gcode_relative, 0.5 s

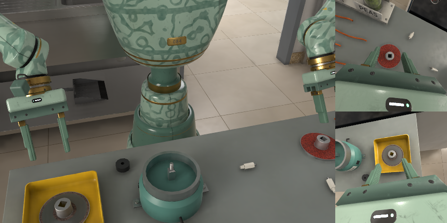R 469 -372 138, 57 6 -82, 11 -99 0, 58. L 487 317 108, 58 9 -81, 18 -98 2, 60. Camera 1011 -269 620, -77 21 -61, 27 96 1

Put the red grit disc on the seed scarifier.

T2 G91 G1 X2.0 Y-5.4 Z-48.0 A0.1 B-0.4 C-14.4 S59.7
